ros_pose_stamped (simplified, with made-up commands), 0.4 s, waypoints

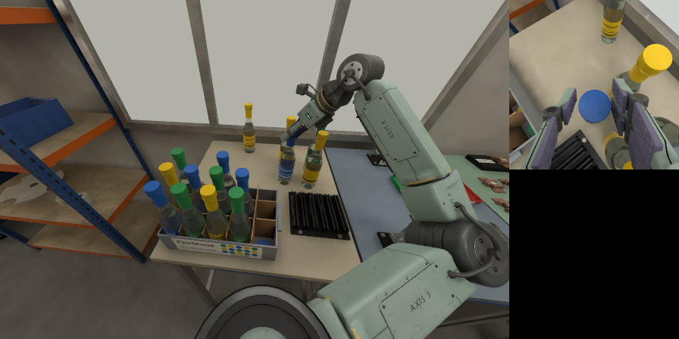R 745 -56 219, 35 45 -82, 79 -62 0, 44. Base. Head 6 42. Camera 239 9 509, 74 8 -67, 11 -99 0
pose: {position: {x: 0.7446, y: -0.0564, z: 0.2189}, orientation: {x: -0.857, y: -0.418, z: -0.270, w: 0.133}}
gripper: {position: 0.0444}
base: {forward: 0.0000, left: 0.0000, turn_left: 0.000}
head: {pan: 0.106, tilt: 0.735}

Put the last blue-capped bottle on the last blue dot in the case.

pose: {position: {x: 0.7447, y: -0.0565, z: 0.2188}, orientation: {x: -0.856, y: -0.423, z: -0.268, w: 0.131}}
gripper: {position: 0.0000}
base: {forward: -0.0002, left: 0.0001, turn_left: 0.000}
head: {pan: 0.104, tilt: 0.734}
